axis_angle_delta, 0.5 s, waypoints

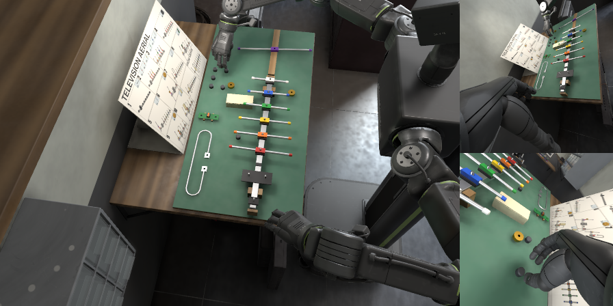R 611 -272 61, 0 0 -100, 26 97 0, 21, tips 12 22 104, 20 56 105, 5 56 105, -8 34 55, -18 33 50. L 344 418 302, 0 0 -100, -70 72 0, 81, tips 13 10 103, 18 -89 104, 3 -90 105, -11 -90 102, -24 -88 86. Base. Camera 419 700 1122, 10 -49 -87, -99 -16 -2

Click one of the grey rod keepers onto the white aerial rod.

right position: 0.0 0.0 -2.2; rotation: -0.10 -0.04 0.99 1.6; gripper: 2.1; thumb: 0.0 0.0 0.0; index: 0.0 0.0 0.0; middle: 0.0 0.0 0.0; ring: 0.0 -0.1 0.0; little: 0.0 0.0 0.0
left position: 0.0 0.0 0.0
base: 0.0 0.0 0.0
